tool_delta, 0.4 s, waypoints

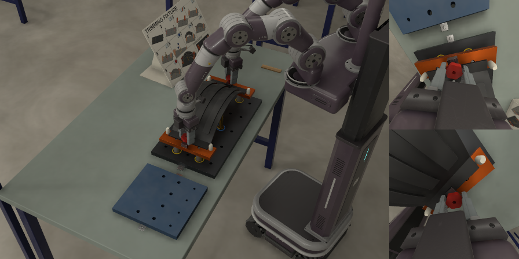R 157 1199 1569, 0 100 0, -45 0 90, 37. L -30 1199 1202, 1 100 0, -62 1 78, 39. Base. Camera 1320, 0 69 72, 100 0 0

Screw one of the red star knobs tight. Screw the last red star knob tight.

R501500500501500597490 L502501499499500597488 B500500500
